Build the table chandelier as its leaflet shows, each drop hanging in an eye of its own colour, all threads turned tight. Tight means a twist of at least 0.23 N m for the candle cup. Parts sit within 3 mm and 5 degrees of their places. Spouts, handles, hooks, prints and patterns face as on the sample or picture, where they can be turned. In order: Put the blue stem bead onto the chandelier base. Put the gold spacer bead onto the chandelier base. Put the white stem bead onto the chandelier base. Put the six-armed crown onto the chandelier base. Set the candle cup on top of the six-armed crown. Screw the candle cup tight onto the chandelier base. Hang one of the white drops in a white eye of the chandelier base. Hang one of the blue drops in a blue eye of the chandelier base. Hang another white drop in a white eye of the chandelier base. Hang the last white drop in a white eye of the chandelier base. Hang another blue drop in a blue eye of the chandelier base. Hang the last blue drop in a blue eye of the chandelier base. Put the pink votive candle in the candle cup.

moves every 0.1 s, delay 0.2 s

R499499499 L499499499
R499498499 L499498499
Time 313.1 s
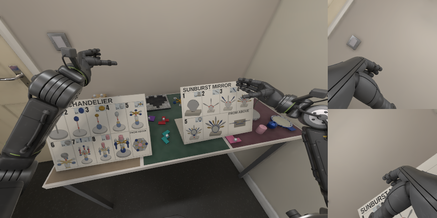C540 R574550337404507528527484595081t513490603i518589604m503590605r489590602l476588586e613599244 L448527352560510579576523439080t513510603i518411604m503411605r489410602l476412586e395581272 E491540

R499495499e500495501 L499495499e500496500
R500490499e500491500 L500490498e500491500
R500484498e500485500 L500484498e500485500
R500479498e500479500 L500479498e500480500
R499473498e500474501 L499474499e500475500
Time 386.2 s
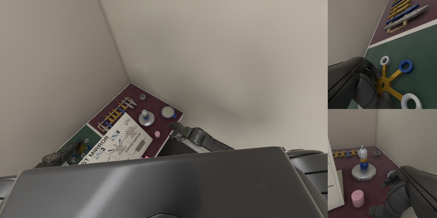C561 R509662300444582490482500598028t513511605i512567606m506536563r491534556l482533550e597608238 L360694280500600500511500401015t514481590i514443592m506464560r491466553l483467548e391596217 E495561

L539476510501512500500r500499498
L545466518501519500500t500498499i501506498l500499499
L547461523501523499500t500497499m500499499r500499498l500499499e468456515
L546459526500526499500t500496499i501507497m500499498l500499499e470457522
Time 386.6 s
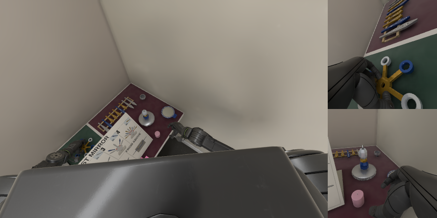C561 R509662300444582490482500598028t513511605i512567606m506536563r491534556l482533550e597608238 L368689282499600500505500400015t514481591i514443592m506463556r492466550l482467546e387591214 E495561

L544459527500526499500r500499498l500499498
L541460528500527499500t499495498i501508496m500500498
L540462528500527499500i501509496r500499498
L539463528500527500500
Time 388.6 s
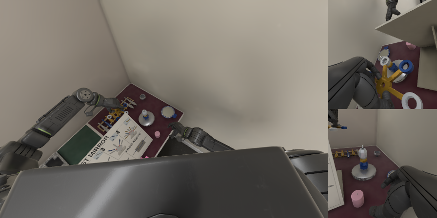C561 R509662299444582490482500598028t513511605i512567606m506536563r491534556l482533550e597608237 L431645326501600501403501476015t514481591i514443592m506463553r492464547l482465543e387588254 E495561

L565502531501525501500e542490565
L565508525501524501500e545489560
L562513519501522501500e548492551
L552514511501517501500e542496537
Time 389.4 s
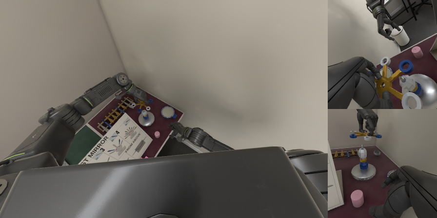C561 R509662299444582490482500598028t513511605i512567606m506536563r491534556l482533550e596608237 L467648341500600501403500526015t514481591i514443592m506463553r492464547l482465543e411587286 E495561

hold
hold
L500499499500500500500
L500499498
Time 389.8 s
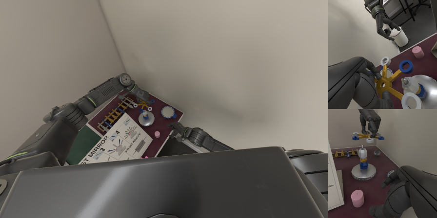C561 R509662299444582490482500598028t513511605i512567606m506536563r491534556l482533550e597608237 L469649341500600501404500528016t514481591i514443592m506462553r492464547l482465543e414587287 E495561

L498500492499500500500
L497502486
L495505481498500500500
L495508479498500500500
L495510482498500500500
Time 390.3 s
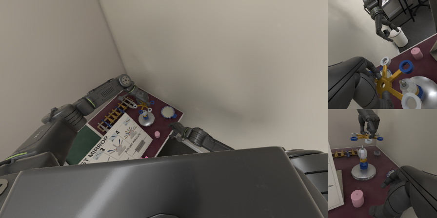C561 R509662299444582490482500598028t513511605i512567606m506536563r491534556l482533550e597608237 L469650340500600501404500528016t514481591i514443592m506462552r492464547l482465543e413588286 E495561

L497512487498500500500
L498512493
L499512496
L500511498
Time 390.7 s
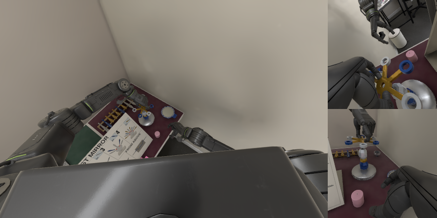C561 R509662299444582490482500598028t513511605i512567606m506536563r491534556l482533550e597608237 L468653334500600498404501528016t514481591i514443592m506462552r492464547l482465543e410589283 E495561

L500511498
L500513498
L500514499
L500511499
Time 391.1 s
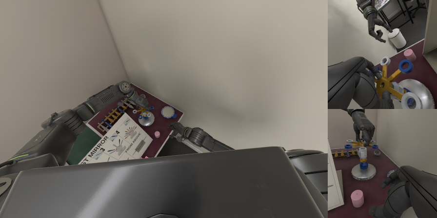C561 R509662299444582490482500598028t513511605i512567606m506536563r491534556l482533550e597608237 L467657334500600498404501528016t514481591i514443592m506462552r492464547l482465543e411591282 E495561

hold
hold
hold
hold
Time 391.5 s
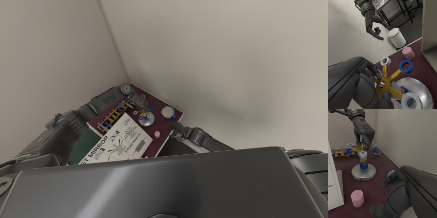C561 R509662299444582490482500598028t513511605i512567606m506536563r491534556l482533550e597608237 L467660334500600498404501528016t514481591i514443592m506462552r492464547l482465543e413592282 E495561

Lt498496498i501507497
L500498499t499499499i500502499
Lt500501500i500499500
L500497499t501502500i500499500
L500491499t501503500i500498500
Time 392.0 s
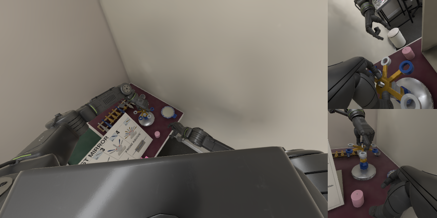C561 R509662299444582490482500598028t513511605i512567606m506536563r491534556l482533550e597608237 L467660334500600498404501528016t513481591i514442592m506462552r492464547l482465543e413592282 E495561

L499484499t500503500i500498500
L498479501500497500500t499505500i499494500m500501502r500501501l500500501
L496478503500493500500t498507500i499491499m500501505r500501504l500501503
L492482508500487499500t498505500i499493499m500502506r500501503
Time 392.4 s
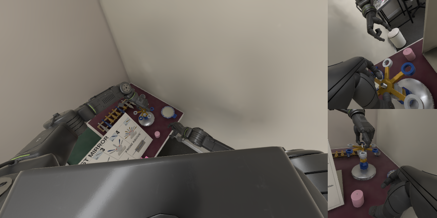C561 R509662299444582490482500598028t513511605i512567606m506536563r491534556l482533550e597608237 L467658334500600498404501528020t514483591i514440592m506462552r492464547l482465543e412592282 E495561

L487487512500482499500t500502500m500501506r500501506l501501504
L484492515500478500500m500500505r500501504l501501503
L482496516500476500500r500501504l501501503e486495493
L482498514501475500500m500500502
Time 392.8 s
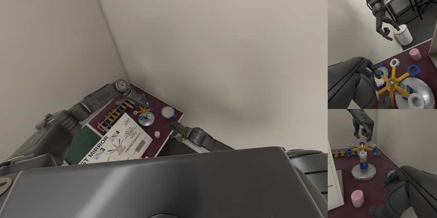C561 R509662299444582490482500598028t513511605i512567606m506536563r491534556l482533550e597608237 L465653336501600498401501517029t512490591i513432592m506464558r492465551l482466546e408590281 E495561

L482499513501474500500
L483499512501474500500m500500501r500500501l500500501
L483499511500474500500
L485499511500475500500
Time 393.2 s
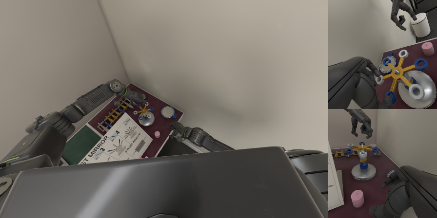C561 R509662299444582490482500598028t513511605i512567606m506536563r491534556l482533550e597608237 L460652341501600498400501491029t513489591i513432592m506464562r492466555l482467549e404588279 E495561

L485499511501475500500
L486499511501474500500
L486499510501474500500
L487499510501474500500
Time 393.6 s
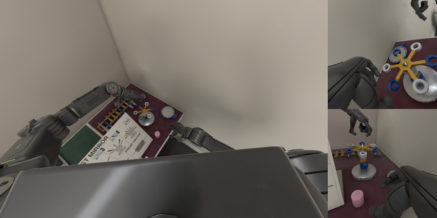C561 R509662299444582490482500598028t513511605i512567606m506536563r491534556l482533550e597608237 L455652345501600499407501464029t513489591i513432592m506463562r492466555l482467550e400588276 E495561

L487499509501475500500
L487499510500474500500
L487499510500474500500
L488499510500474500500
